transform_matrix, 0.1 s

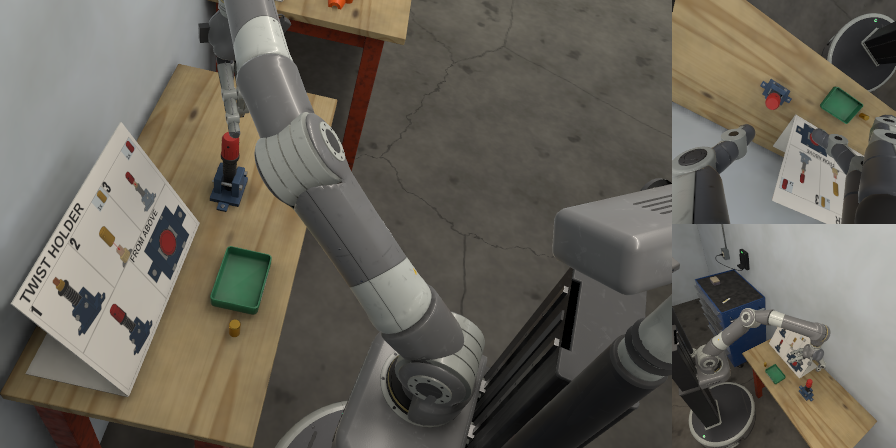R 598 -333 1127, 0 0 -100, -67 75 0, 77, tips 0 -51 176, 30 119 162, 0 49 178, -30 125 157. Base. Camera 172 522 1917, 12 -63 -77, -92 -37 15
matrix: -0.745 -0.667 -0.005 0.598 -0.667 0.745 0.001 -0.333 0.003 0.004 -1.000 1.127; gripper: 0.077; thumb: 0.000 -0.051 0.176; index: 0.030 0.119 0.162; middle: 0.000 0.049 0.178; ring: -0.030 0.125 0.157
base: 0.000 0.000 0.000

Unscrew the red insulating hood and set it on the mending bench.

matrix: -0.952 -0.306 0.004 0.601 -0.306 0.952 0.003 -0.349 -0.005 0.002 -1.000 1.105; index: 0.030 0.124 0.156; ring: -0.030 0.124 0.156
